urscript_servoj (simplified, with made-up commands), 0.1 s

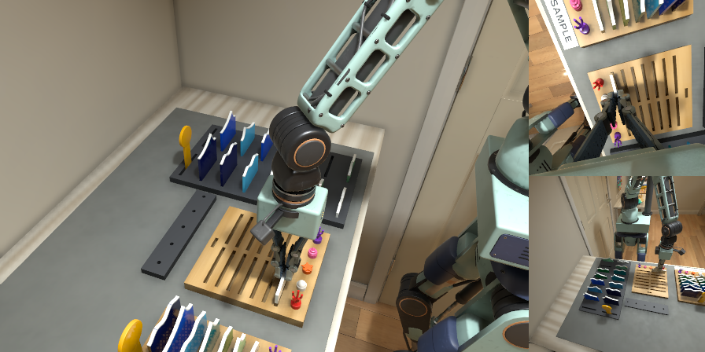R joints -30 36 5 111 -6 34 129, 406 261 85, 0 0 -100, 100 1 0, 5. Torso joints 430. Base. Camera 308 710 688, 23 -72 -65, -94 -34 4
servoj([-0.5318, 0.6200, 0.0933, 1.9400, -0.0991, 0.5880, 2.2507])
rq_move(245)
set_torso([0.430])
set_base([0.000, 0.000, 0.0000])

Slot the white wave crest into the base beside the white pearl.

servoj([-0.5325, 0.6228, 0.0927, 1.9392, -0.0994, 0.5864, 2.2509])
rq_move(255)
